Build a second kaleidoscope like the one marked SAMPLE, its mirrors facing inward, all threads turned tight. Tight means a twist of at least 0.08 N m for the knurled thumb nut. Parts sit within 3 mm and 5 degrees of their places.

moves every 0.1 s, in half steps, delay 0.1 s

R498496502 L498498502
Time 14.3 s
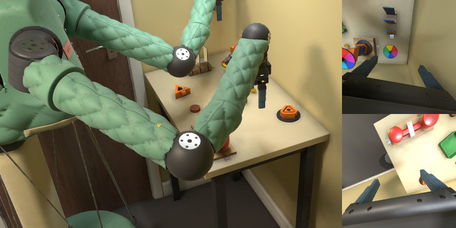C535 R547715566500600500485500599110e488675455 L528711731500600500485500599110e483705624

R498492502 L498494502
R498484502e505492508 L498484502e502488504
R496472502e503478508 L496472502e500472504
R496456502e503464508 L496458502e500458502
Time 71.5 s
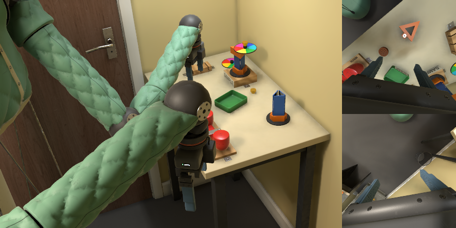C535 R494675425500600500524500597110e397635346 L496739651501600500547499588085e438714543

L418530555500508500500
L431534544
L452538531500502500500
L475538518
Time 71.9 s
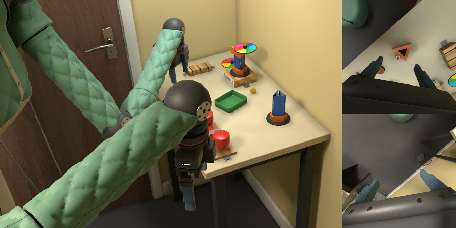C535 R494675425500600500524500597110e397635346 L481746660501600500552500586085e430721550

L490532507
L496522502
hold
L498502502
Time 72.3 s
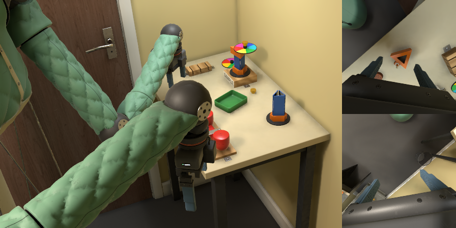C535 R495675425500600500524500597110e397635346 L479752662500600500552500585085e427723551

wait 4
L500500502
hold
hold
hold
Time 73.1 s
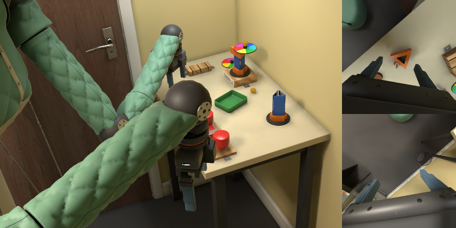C535 R495675425500600500524500597110e397635346 L479752662500600500552500585085e426723551

L500510502e508494497
L502522502
L502540502498500500500
L502550502
L500552502
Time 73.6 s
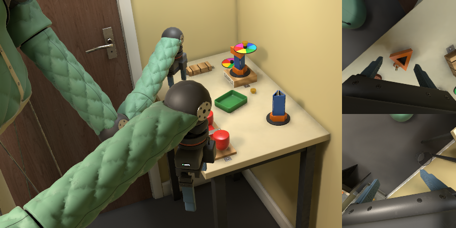C535 R495675425500600500524500597110e397635346 L480757662500600500552500585085e426723551

L500542502
L498528502
L498518502
hold
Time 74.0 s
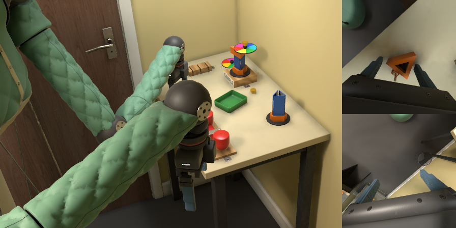C535 R495675425500600500524500597110e397635346 L480766662500600500552500585085e424725551

hold
hold
L500498500500500500460
L500500500500500500460
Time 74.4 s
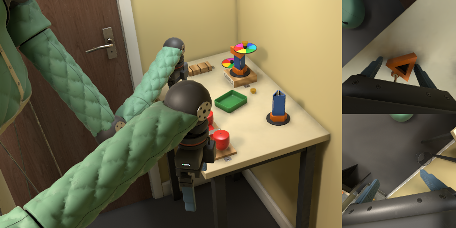C535 R495675425500600500524500597110e397635346 L480767662500600500552500585085e423725551

L498500502500500500460
L498500502500500500460
L498498502500500500490
L498498502500500500490
L498498502500500500490
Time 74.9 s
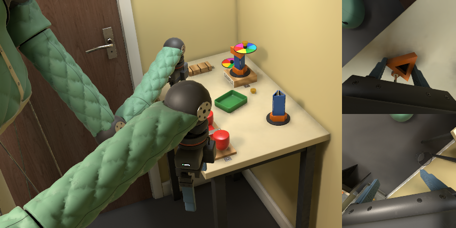C535 R495675425500600500524500597110e397635346 L480767662500600500552500585062e423725551

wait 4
L500484502e514492499
L504468498
L525450486500496500500
L550442471500490500500
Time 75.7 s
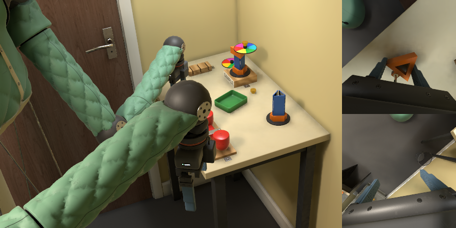C535 R495675425500600500524500597110e397635346 L480764662500600500552500585062e425724550

L577438455498478500500
L596442442498466500500e575436457
L604446436500454500500e581424449
L608448435500444500500
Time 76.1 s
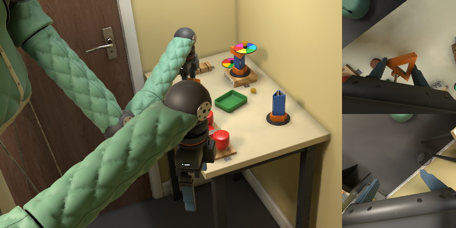C535 R495675425500600500524500597110e397635346 L495753653500600499539501592062e435716545

L608452437500440500500
L608454437500438500500
L610458435500438500500
L610460433500440500500e560418468
